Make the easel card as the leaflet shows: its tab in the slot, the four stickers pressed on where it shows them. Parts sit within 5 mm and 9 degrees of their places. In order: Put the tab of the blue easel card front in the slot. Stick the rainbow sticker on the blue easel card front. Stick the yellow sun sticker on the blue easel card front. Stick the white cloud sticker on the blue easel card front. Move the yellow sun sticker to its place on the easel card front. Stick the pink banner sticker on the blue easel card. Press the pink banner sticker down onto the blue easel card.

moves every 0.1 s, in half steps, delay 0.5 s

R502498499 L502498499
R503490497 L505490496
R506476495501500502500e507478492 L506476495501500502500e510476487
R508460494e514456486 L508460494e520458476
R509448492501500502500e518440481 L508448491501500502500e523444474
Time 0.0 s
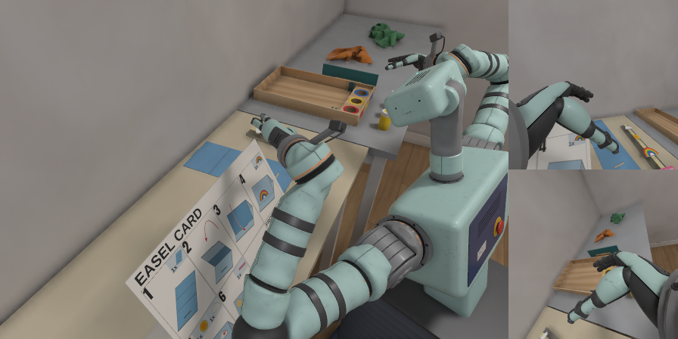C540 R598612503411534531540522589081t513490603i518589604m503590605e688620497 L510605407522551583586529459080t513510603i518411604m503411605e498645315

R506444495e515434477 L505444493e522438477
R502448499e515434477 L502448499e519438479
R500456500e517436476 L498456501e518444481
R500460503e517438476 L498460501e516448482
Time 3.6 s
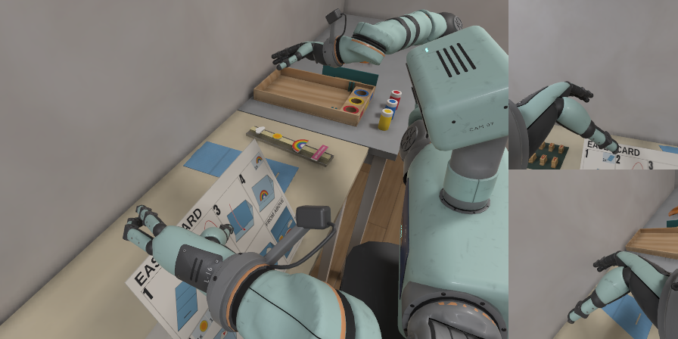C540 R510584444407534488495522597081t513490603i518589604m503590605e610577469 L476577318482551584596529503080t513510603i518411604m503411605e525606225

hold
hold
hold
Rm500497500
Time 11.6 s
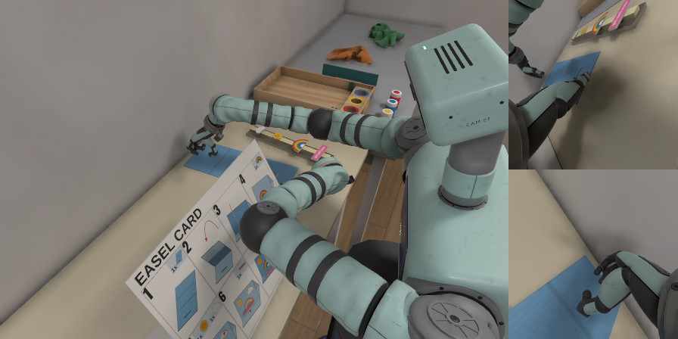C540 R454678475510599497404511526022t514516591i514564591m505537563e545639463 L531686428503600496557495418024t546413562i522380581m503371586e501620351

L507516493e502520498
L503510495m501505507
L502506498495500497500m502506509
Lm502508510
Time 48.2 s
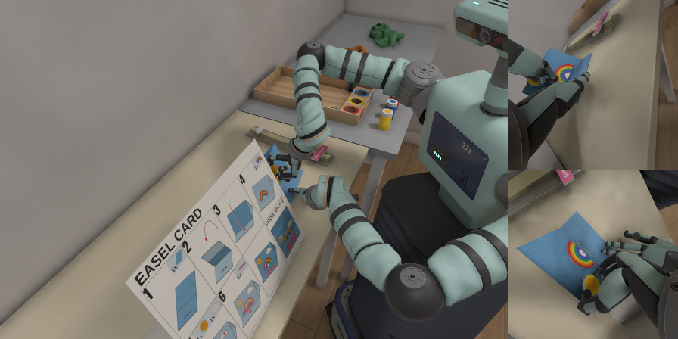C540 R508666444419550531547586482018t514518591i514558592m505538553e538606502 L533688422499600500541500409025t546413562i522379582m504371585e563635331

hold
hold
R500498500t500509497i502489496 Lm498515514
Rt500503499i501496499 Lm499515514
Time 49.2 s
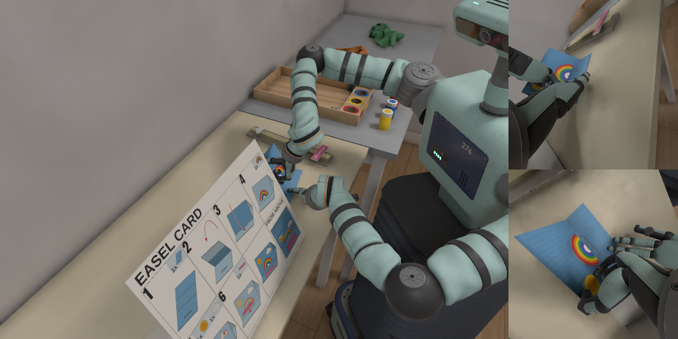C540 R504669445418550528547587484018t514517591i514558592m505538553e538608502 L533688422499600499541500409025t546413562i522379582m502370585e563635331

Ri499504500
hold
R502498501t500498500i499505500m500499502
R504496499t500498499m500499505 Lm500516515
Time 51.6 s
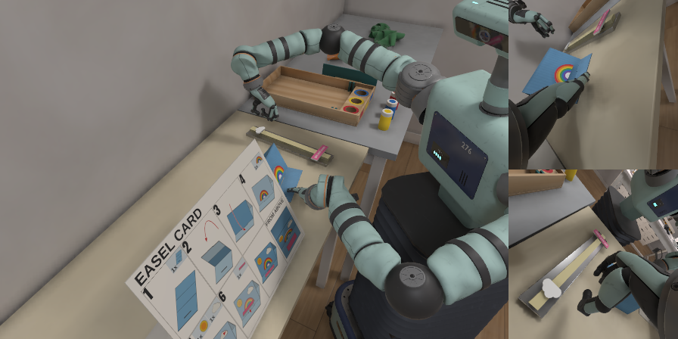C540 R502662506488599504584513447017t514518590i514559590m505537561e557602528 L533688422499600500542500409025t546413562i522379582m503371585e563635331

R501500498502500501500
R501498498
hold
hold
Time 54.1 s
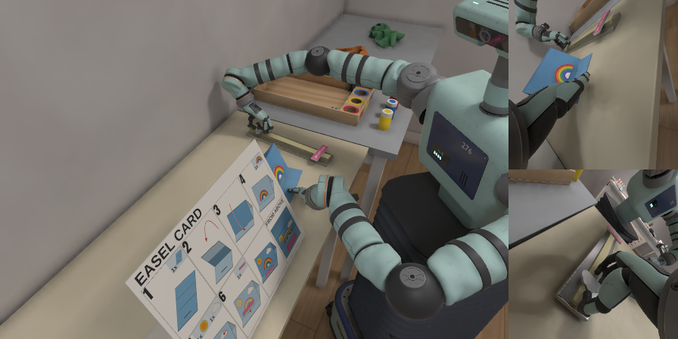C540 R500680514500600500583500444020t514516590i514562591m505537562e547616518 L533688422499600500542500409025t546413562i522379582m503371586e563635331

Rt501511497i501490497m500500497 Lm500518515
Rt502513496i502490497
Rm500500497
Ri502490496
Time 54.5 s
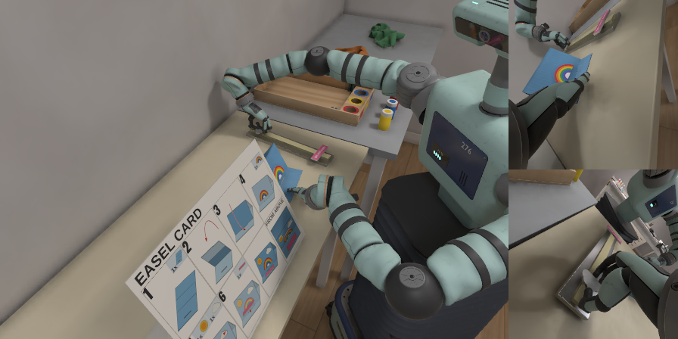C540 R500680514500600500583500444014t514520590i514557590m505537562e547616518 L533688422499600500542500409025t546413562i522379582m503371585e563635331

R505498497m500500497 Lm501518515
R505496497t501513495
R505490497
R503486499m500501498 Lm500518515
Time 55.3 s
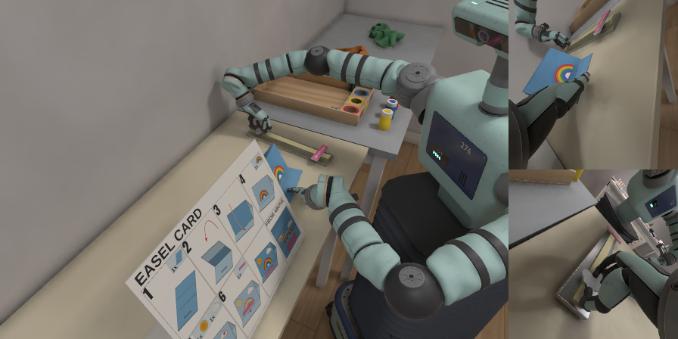C540 R500680514500600500583500444012t514522591i515555591m505537555e548615518 L532688422499600500542500409024t546413562i522379582m504372586e563635331

R532390441513492530500 Lm500518516
R537388426516492535500
R542404411519490540500
R547430395523488545500 Lm501518515
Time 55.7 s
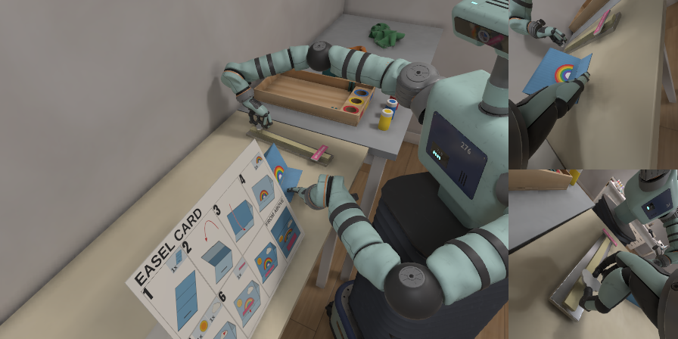C540 R501674513500600500583500444012t514522591i515555591m505538553e549611520 L533688422499600500542500409024t546413562i522379582m504372586e563635331

R547470387526486550500e512476502
R546522387525486552500
R538564397523486552500
R527592412522486549500
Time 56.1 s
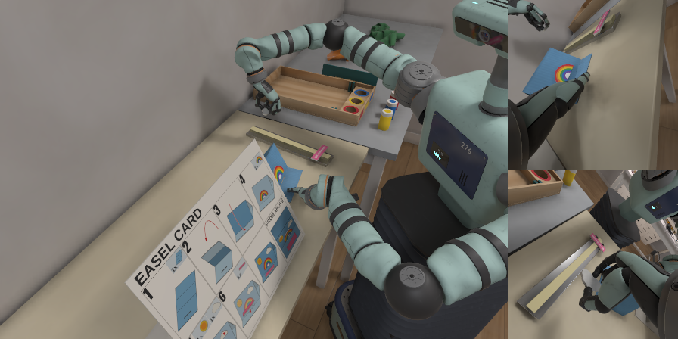C540 R506651501478597510583524450012t514522591i515555591m505538553e561598530 L533688422499600500542500409025t546413562i522379582m503371586e563635331

R511592434517488539500
R497574459510490527500
R492550480505494516500
R496524492501496509500 Lm500517515
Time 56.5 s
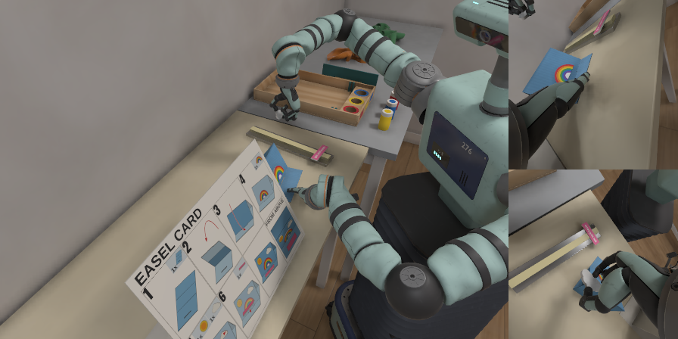C540 R515644478443578524571562467012t514522591i515555591m505538553e564593531 L533688422499600500542500409024t546413562i522379582m504371586e563635331

R499508496
hold
hold
hold
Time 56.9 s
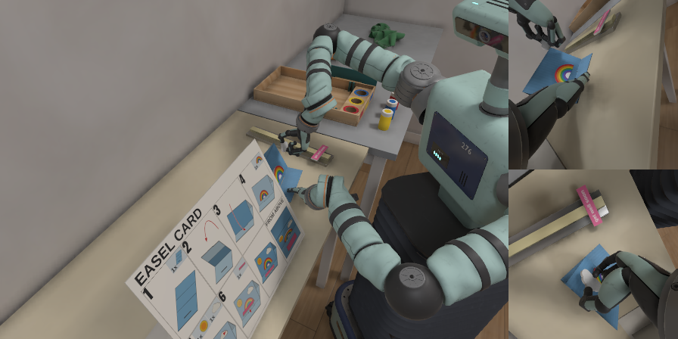C540 R516662464420553528551584483012t514522591i515555591m505538553e552601522 L532688422499600500542500409024t546413562i522379582m504371586e563635331

hold
hold
R499498502 Lm500518515
hold
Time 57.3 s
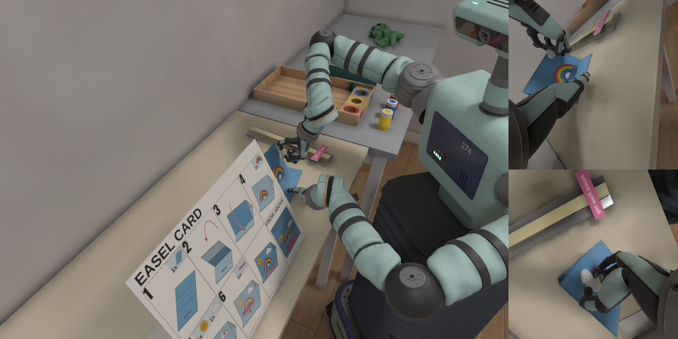C540 R516665463418550527548587484012t514522591i515555591m505538553e550604520 L533688422500600500542500409025t546413562i522379582m504371585e563635331

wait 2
R488508504503500499500
R476514509504500499500
R477514507
R484510505502500501500
R488506504
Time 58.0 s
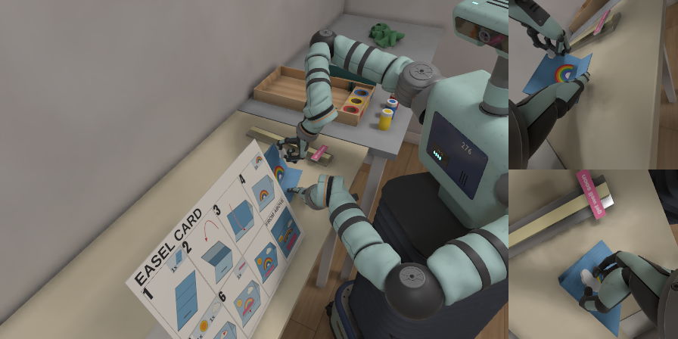C540 R515665463418550527548586484012t514522591i515555591m505538553e550604521 L533688422499600500542500409024t546413562i522379582m504371586e563635331

R491504503 Lm500517515
hold
hold
hold
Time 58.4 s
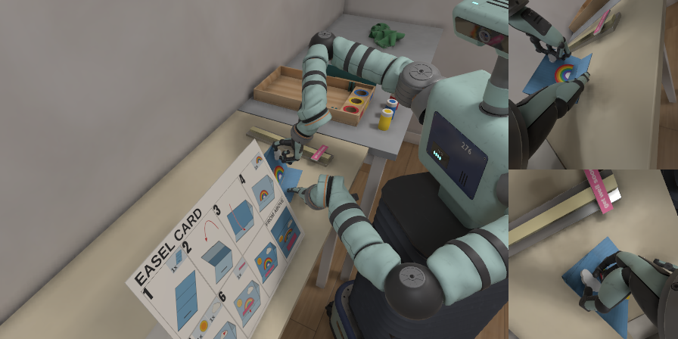C540 R511668464418550528548587486012t514522591i515555591m505538553e550605520 L533688422499600500542500409024t546413562i522379582m504371586e563635331

hold
Lm500519516
hold
hold
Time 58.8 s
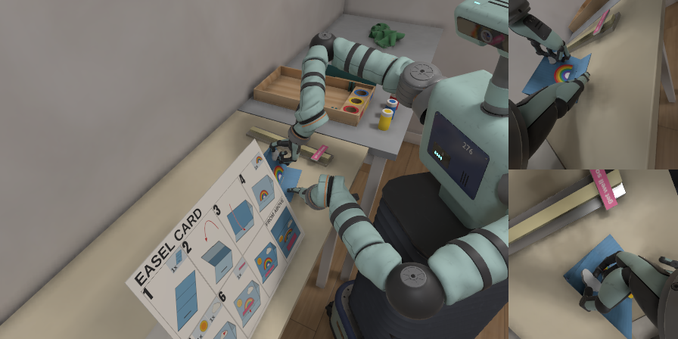C540 R510669465418549528548587486012t514522591i515556591m505538553e549606520 L533688422500600499542500409025t546413562i522379582m503370585e563635331

R499502502 Lm501519516
R502502501t501508497i501493497
Rt500502499i500498499 Lm501520517
Rt500499500i500501500
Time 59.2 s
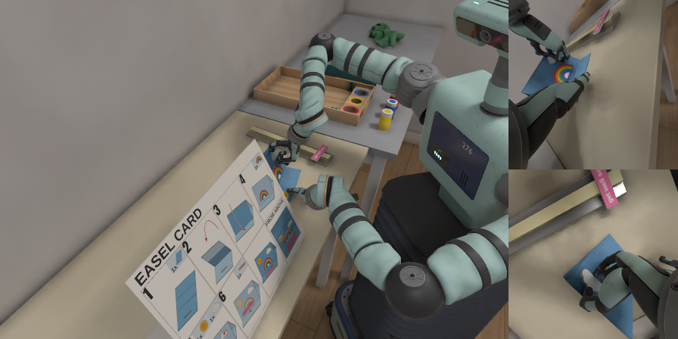C540 R510669465418549528548587486012t514522591i515555591m505538553e549606520 L533688422500600499542500409025t546413562i522379582m503370584e563635331

Rt500498500i500502500
Rt500497500i500503500 Lm501520517
R500500500i500503500
Rt500498500
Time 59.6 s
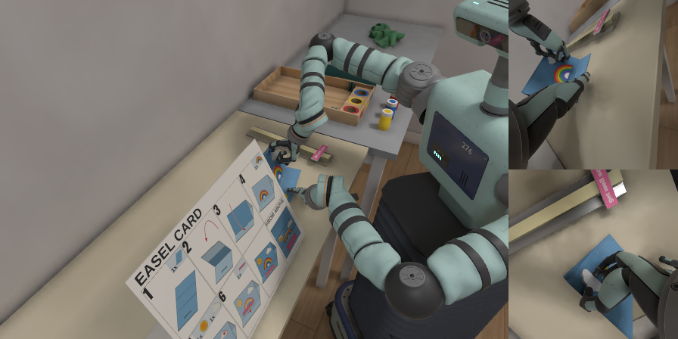C540 R510669465418549528548587486012t514522591i515555591m505538553e549606520 L533688422500600499542500409025t546413562i522379582m503371585e563635331

R500498500
Rt499497500i499503500
R505494497
R512490496t499495500i499506500m500500502
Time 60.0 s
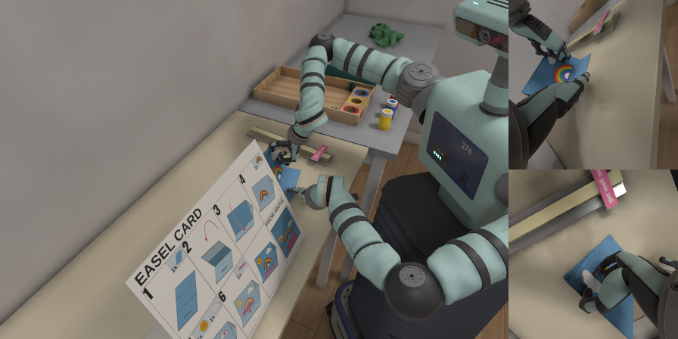C540 R510669465418550528548587486015t513520590i515557591m505538553e549606520 L533688422500600499542500409025t546413562i522379582m504371585e563635331

R516488495t500497500m500499505
R523484493499502497500t501499500i500502500m500499506 Lm500520517
R540478494498502493500m500499506
R557472500492504485500i500500501m500500504
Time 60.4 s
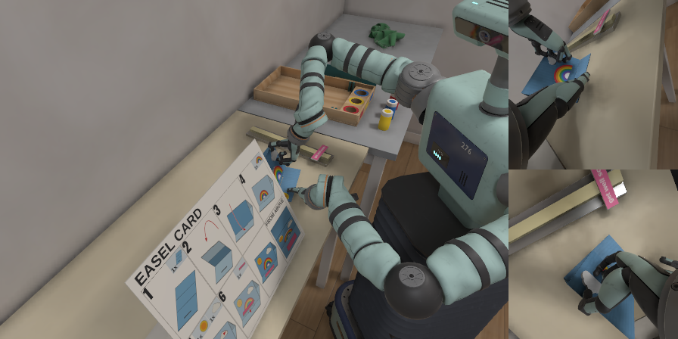C540 R510669465418550528548587486019t513517590i515560591m505538553e549606520 L533688422500600500542500409025t546413562i522379582m504371585e563635331

R568470512483510469500m500500503
R574472526477514455500t501503500i500497500
R570480536475514448500t500502500i500497499
R565490538472514445500t500499500i500499500
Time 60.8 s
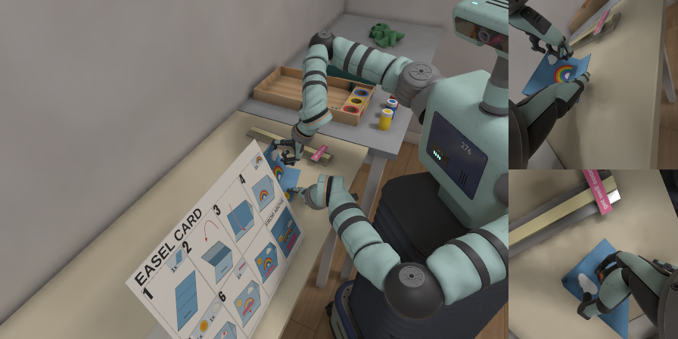C540 R513667464418550528548586485025t513513590i514565591m505537557e550605520 L533688422500600500542500409025t546413562i522379582m504371585e563635331

R560498541471516442500t500499500i500499500
R554506541472516444500t500505499i500494499m500500499
R544518538473516447500t500502500i500499500m500500501
R536530533476514452500t500503500i500497500m500501500
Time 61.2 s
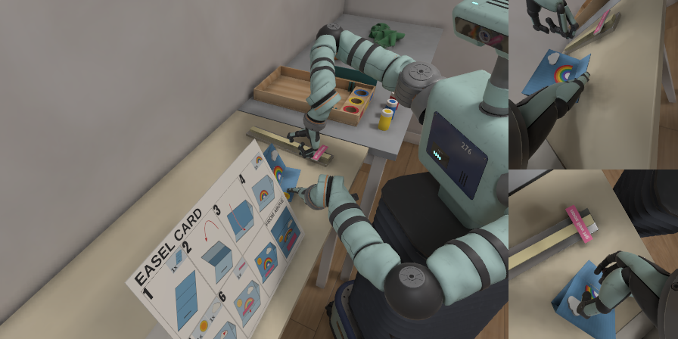C540 R528662466433570526564572473023t513514590i514564592m505536562e557601527 L533688422500600500542500409025t546413562i522379582m504371585e563635331

R524538523482510465500t500500501i500502501m500500501
R515536513490506478500
R507522504495502490500
R502508501
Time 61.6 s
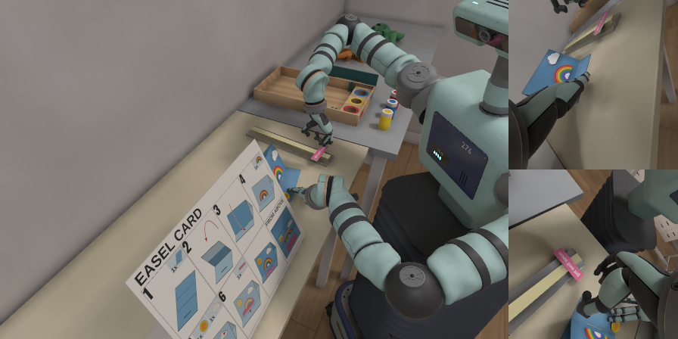C540 R543662475470595513582532453020t514516590i514561591m505536562e572598537 L533688422500600500542500409025t546413562i522379582m504371586e563635331

R502500501501500498500
hold
R501498498
hold
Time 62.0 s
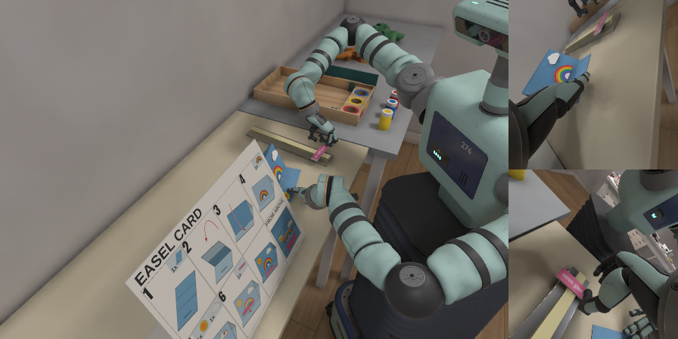C540 R549670480498600501583502444018t514518591i514560592m505537563e575600539 L533688422499600500542500409025t546413562i522379582m504371586e563635331

hold
hold
hold
R501496496
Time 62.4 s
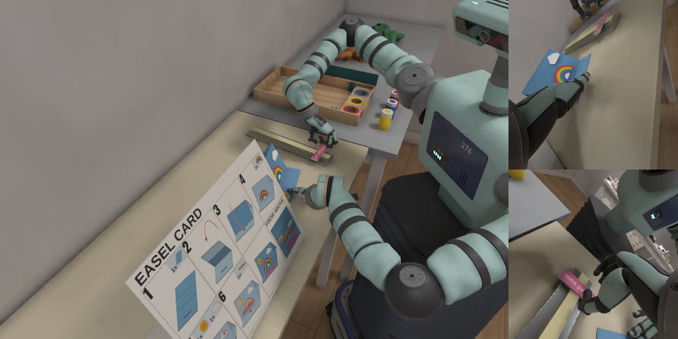C540 R550672480500600500583500444018t514518591i514561592m505536563e575601539 L533688422499600500542500409025t546413562i522379582m504371586e563635331

hold
R501498498
hold
Rt500499500
R499476497501504503500t500494500i499506500 L501500504m500520516
R494446494505508504500 L497486516
R482428486509516505500 L496476524
R468424475515528507500 L496472526m501515510
R460430468516536509500e483484488 L506476532495498496500m501507505
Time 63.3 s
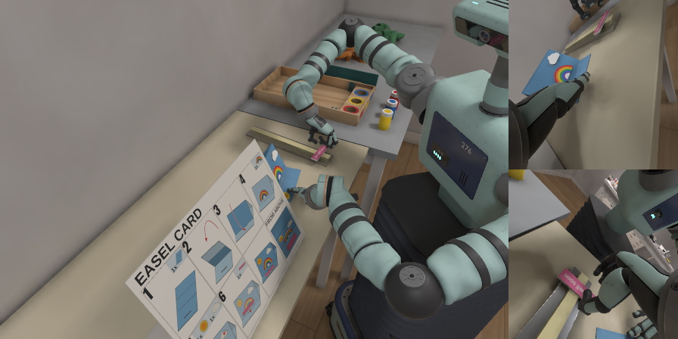C540 R550672480500600500583500444018t514518591i514561592m505536563e574601539 L533688422499600500542500409025t546413562i522379582m504371586e563635331

R458440461513538511500 L520482536496494499500m501501500
R458454455510540509500 L529494539498492499500m500486490
R461470452507542511500 L536504539500490500500m500483487
R460486449503542509500 L527516526m500486489
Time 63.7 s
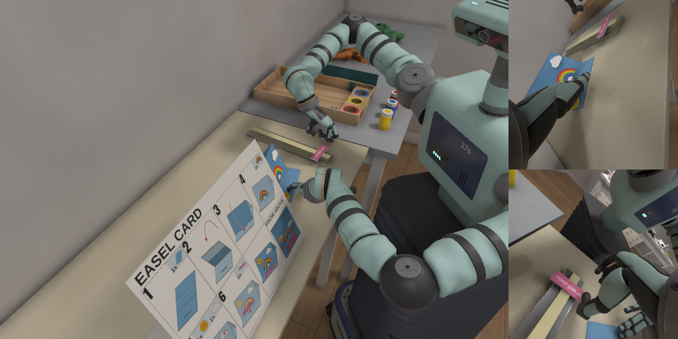C540 R547662479498600504579504439026t513512591i513566592m505536563e576597539 L531684425500600498542498409019t546413562i522379582m503383597e561633335

R461502445499542508500 L514526509500498500500m500492492
R462518441496542507500 L505530497
R464532438492542506500 L504528493
R467548434488542504500 L504520495
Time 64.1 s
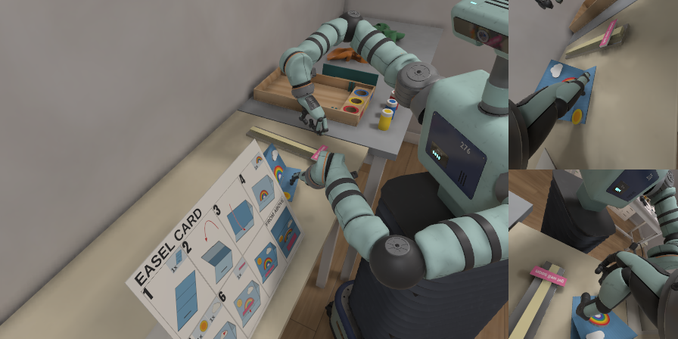C540 R537649471494599516557516420027t514512591i513567592m505536563e571595536 L535681433502600496545495411017t546413562i522379582m504387599e558630342

R469562433484542503500 Li500499499m500502503
R474570432481538500500 Lm500505507
R476576433479536499500 Lm500506508
R482570446484528499500e474548477 Li500501501m500506508
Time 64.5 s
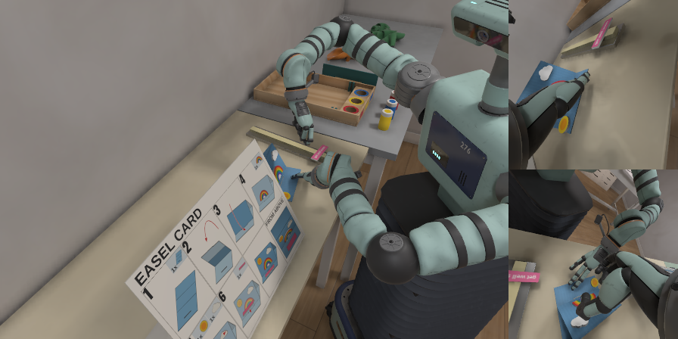C540 R528649459494598519528520406027t514512591i513567592m505536563e563598532 L538687437502600496548495412025t546413562i522379582m504370585e559633345

R491558463488518498500e481536481
R499538479492510499500e490528491 L503504497m500506508
R501518490496506501500 Li500501501m500507509
R501504496 Li500502502m501508510
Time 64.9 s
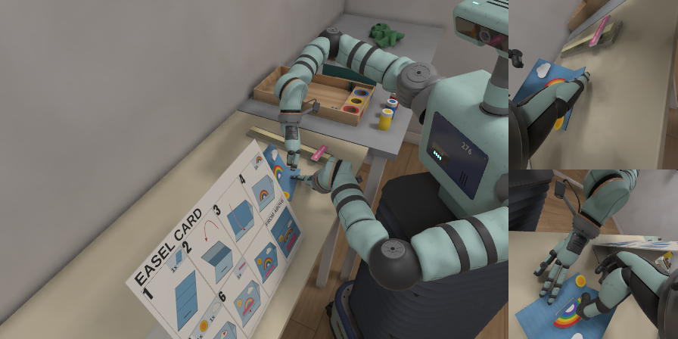C540 R521662444498599510497510401027t514512591i513567592m505536563e555607526 L538689436501600498548497412028t546413562i523378579m503366579e560636344

Li499502502m500509511
Li499503502m501510512
Lm501511512
Li500503502m501511513
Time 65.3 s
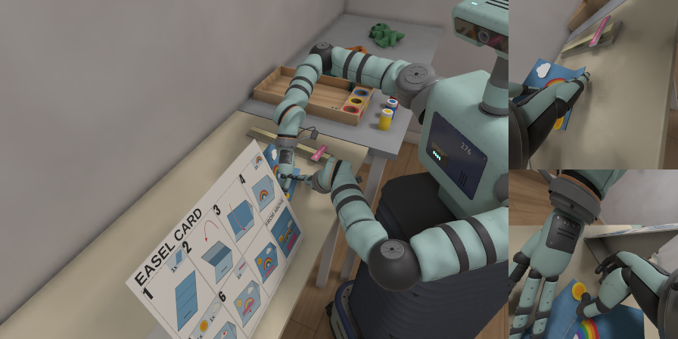C540 R518675435501600501481501402027t514512591i513567592m505536563e551615522 L538689436501600498548498412028t546413562i523378580m503366579e559636344

Li500501501m501512513
R502498501 Li500501502m501513513
R499516502 Lm501513514
R498540506 Lm501515514
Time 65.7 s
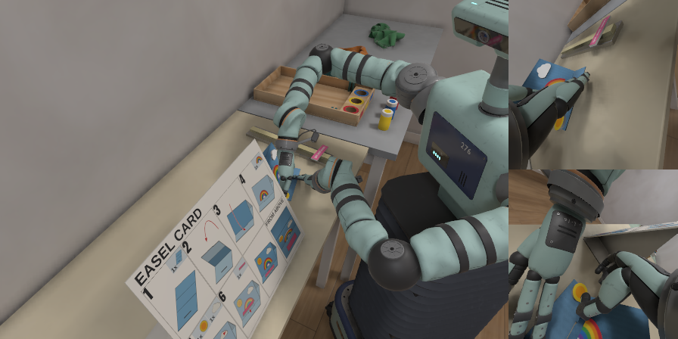C540 R518676434500600500480500402027t514512591i513567592m505536563e551616522 L538688436501600498548498412026t546413562i522380581m503367580e560636344

R498544506 Li500502502
R499530502 Lm501515515
R501514498 Lm501514514
Lm501515514
R503498499 Li500501501m501515515
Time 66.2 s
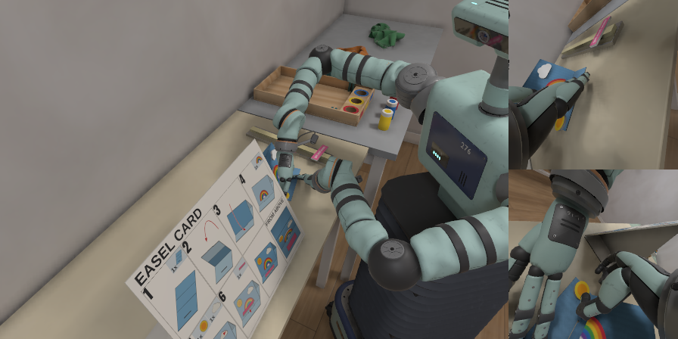C540 R518679435500600500480500402027t514512591i513567592m505536563e551617522 L538688437501600498548498412025t546413562i522381582m503368581e560636344

Rt500501500i500499500 Li500500501m501516515
Rt501507500i501493500
Rt501512500i501488500 Lm501516516
Rt500506500i500499500 Li501499499m501517516
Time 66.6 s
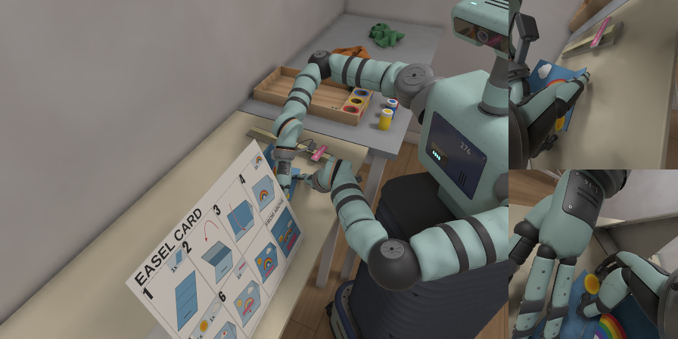C540 R517685436500600500480500402027t514512591i513567592m505536563e551621522 L538688437501600499548499412025t546413562i522382583m503369582e560636344

Rt499503499i500498499m500500498 Lm501517517
Rt500506497i501494496m500500497 Lm501518517
Rt501509496i502490495 Li500499499m501519518
Rt500508497i501492497m500500497 Lm501521519
Rt501511497i502490497m500500497
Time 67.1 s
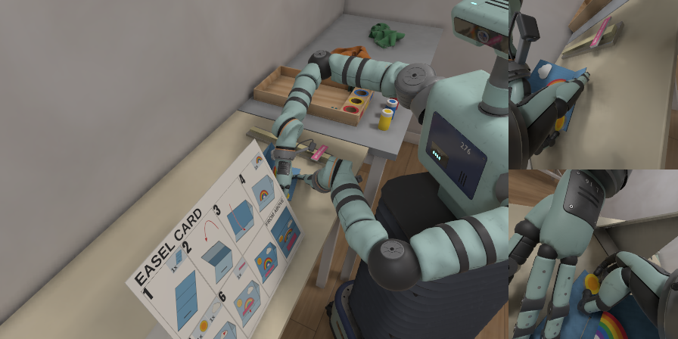C540 R517685436500600500480500402017t514519591i514560592m505536563e551621522 L538688437500600499548499412025t546413562i522381583m503369582e560636344

hold
Rm500500497
Lm502521518
R503494499
R503492499t500511496m500500498
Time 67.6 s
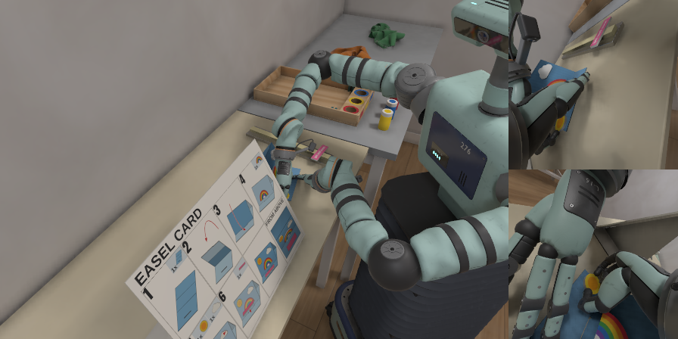C540 R517685436500600500480500402017t514519590i514560590m505537559e551621522 L538688437500600499548499412026t546413562i523379581m503369583e560636344

R503488499 Lm501522518
R503484499
R501470498501496503500t501511496m500501498 Lm501522518
R501452498505494504500 Lm501523518
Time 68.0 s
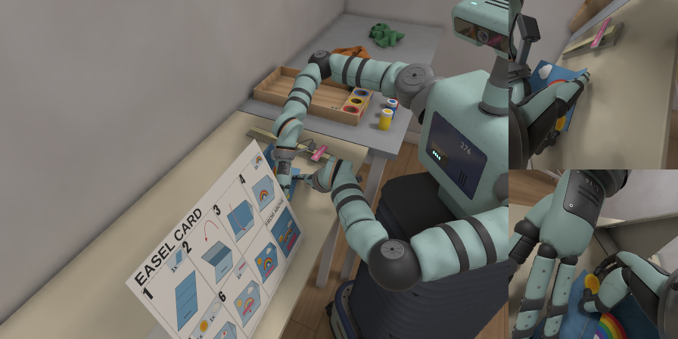C540 R517685436500600500480500402016t514519591i515560591m505537556e551621522 L538688437500600499548499412025t546413562i523379581m503370584e560636344

R503446499515482507500
R504450499525466514500 Lm501523518
R504458499530458518500
R504466501534456519500t501512495i501489495
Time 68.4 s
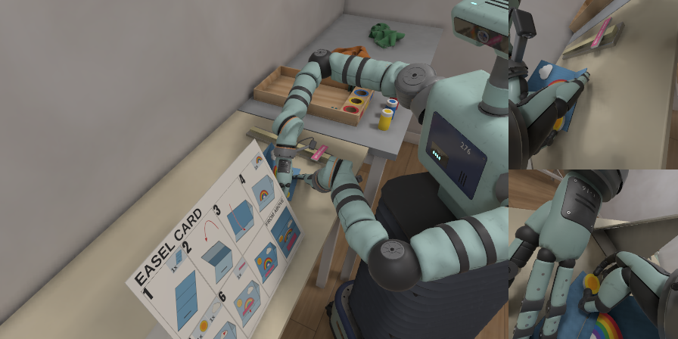C540 R518683436500600500480500402016t514519591i515560591m505537554e551620522 L538688437500600499548499412025t546413562i523379581m504370584e560636344

R503472503536454520500t501513495i501488495e478460465 Lm502523518
R503476503536454520500e479458462
R501480504536454520500
R501484504533454521500 Lm501523519
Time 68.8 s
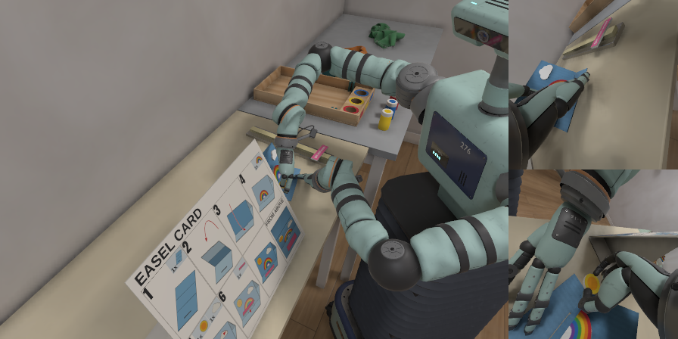C540 R518673436492599510495510401017t514519591i515560591m505538553e549613520 L538688437500600499548499412025t546413562i523379581m503371585e560636344

R501488504533454521500
R498490506536454520500
R495494509536454520500
R492498510536454520500
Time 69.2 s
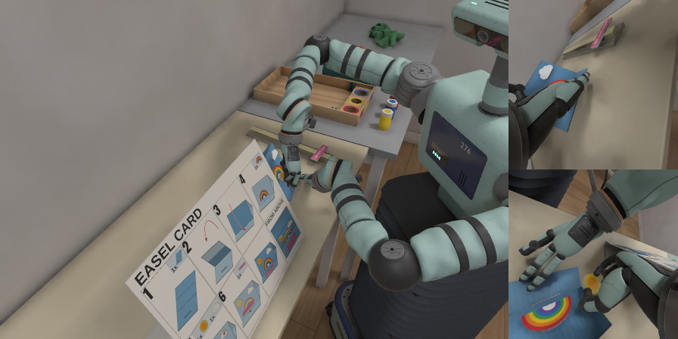C540 R517667438471591529525536410017t514519591i514560591m505538552e544604513 L538688437500600499548499412025t546413562i523379581m504371585e560636344

R491502510534456519500
R486504510532458519500
R482508509524466516500 Lm501523518
R480510508517476512500
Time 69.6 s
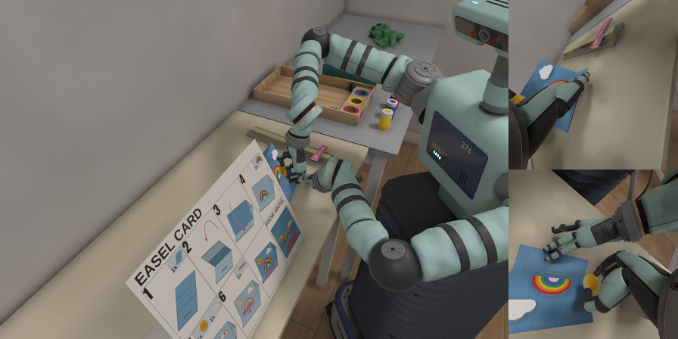C540 R516664440445576535545563437017t514519591i514560591m505538552e541597506 L538688437500600499548500412025t546413562i523379581m504371585e560636344

R485508508511486506500e497494489
R492502504 Lm501523518
R498498499
R501498498500500500500
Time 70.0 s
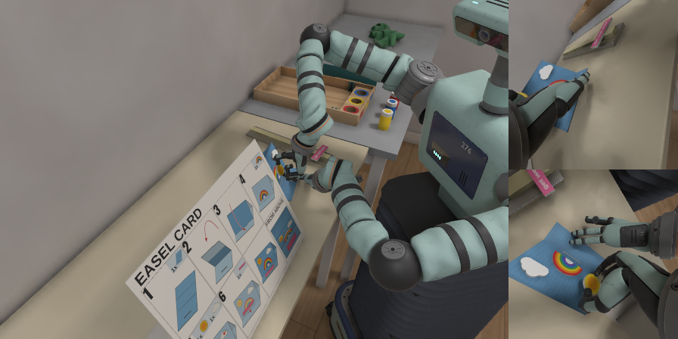C540 R512664442423557530550582472017t514519591i514560591m505538552e540592500 L538688437500600499548500412025t546413562i523379581m504371585e560636344

hold
hold
R487508502
R473516504 Lm501523518
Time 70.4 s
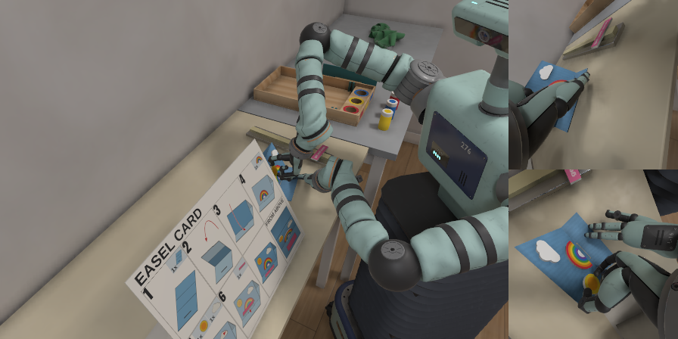C540 R509666444417550524548586486017t514519591i514560591m505538552e539591498 L538688437500600500548500412025t546413562i523379581m504371586e560636344

R476512503
R487506502
R491504501
R491504501
R491504501
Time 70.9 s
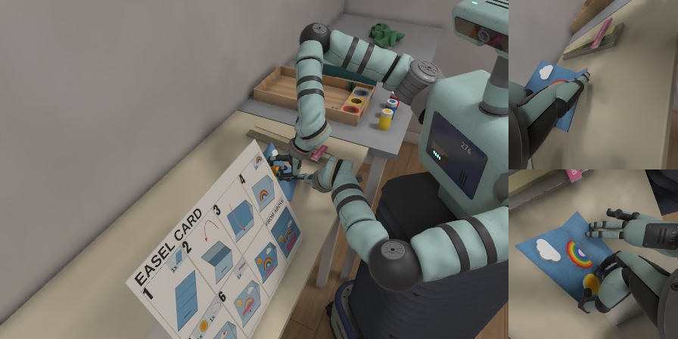C540 R507667444417550525548586486017t514519591i514560591m505538552e539592498 L538688437500600499548500412025t546413562i523379581m504371586e560636344

R491504501
Lm503523517
hold
hold
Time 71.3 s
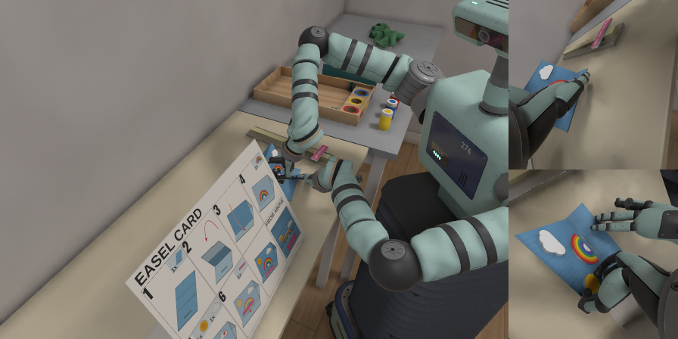C540 R504669445417550524548586486017t514519591i514560591m505538552e539594498 L538687437500600499548500412025t546413562i523379581m503371586e560636344

R499502502
R502500501t500510497i501492497 Lm504522516
Rt500503499i500497499
Rt500499500i500501500
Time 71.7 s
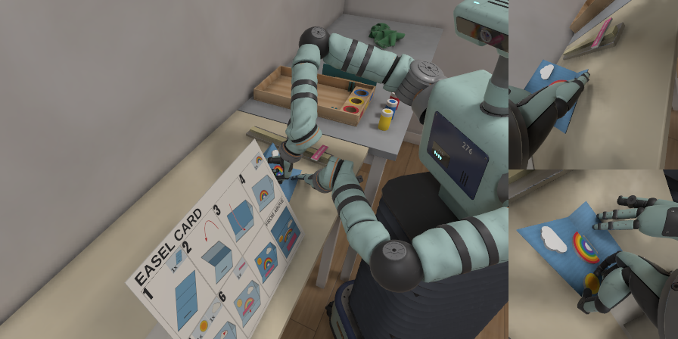C540 R503669445417550524548586486017t515519591i514559591m505538552e539594498 L538687437499600500548500412024t546413562i523379581m502372587e560636344

Rt500498500 Lm504523517
Rt500498500i500503500
Rt499497500 Lm504522517
Ri499503500
hold
Rt499497500i499504500 Lm504521517
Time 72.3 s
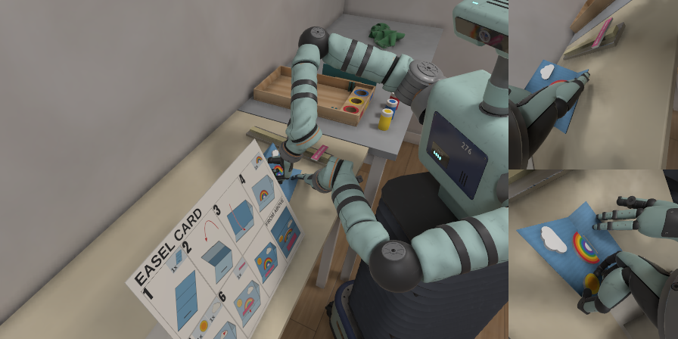C540 R503669445417550524548586486018t515518591i514560591m505538552e539594498 L538687437499600500548500412024t546413562i523379581m503373587e560636344

R504496499t500497500
R509492497t500496500i499505500m500500501 Lm504520516
R516488495t499497500m500499505 Lm504520516
R522484497i500502501 Lm504519516
R535474501499500497500m500500505
R554458509497502491500m500500505 Lm504519516
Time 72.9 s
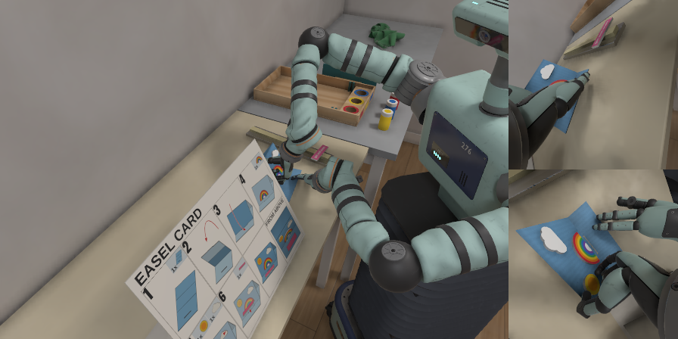C540 R503669445417550524548586486024t514514590i513564590m505538552e539594498 L538687437499600500548500413024t546413562i523379581m503372587e560636344

R570440531489508475500m500500505 Lm504519515
R579430553480512458500t500502500i500497500 Lm503518515
R584440572475516448500t500505500i500495500
R584460584474518443500t501505500 Lm503519515
